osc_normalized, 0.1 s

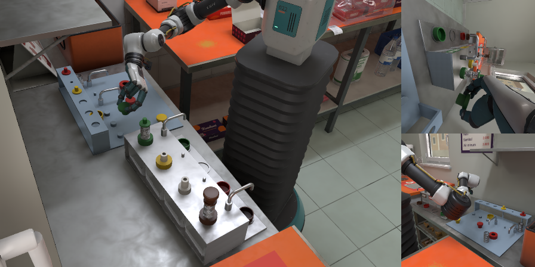R 511 -342 982, 78 -13 -62, 16 99 0, 30, tips 15 25 124, 25 68 125, 5 72 125, -10 42 56, -22 42 51. Base. Camera 1298 416 1834, -65 -37 -67, -55 83 7

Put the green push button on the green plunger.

[0.029, 0.112, 0.087, -0.001, 0.001, 0.021, 0.69, 0.000, 0.000, 0.000, 0.000, 0.000, 0.000, 0.000, 0.000, 0.000, 0.000, 0.000, 0.000, 0.000, 0.000, 0.000, 0.000, 0.000, 0.000]
